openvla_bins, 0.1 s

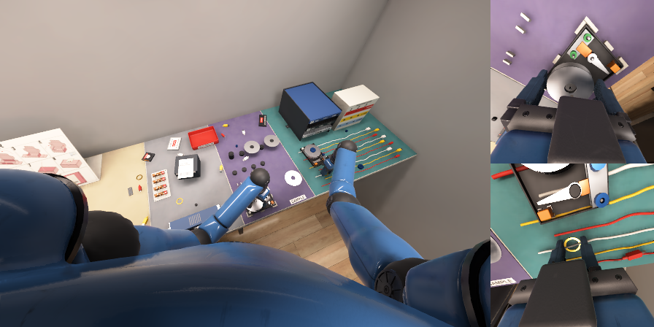R 455 49 922, 0 53 85, 95 -28 17, 32. L 56 172 817, 0 53 85, 78 53 -33, 93. Base. Camera 821, 0 -53 -85

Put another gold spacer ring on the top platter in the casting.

128 128 128 128 128 128 59 128 129 130 128 128 127 228 128 128 128
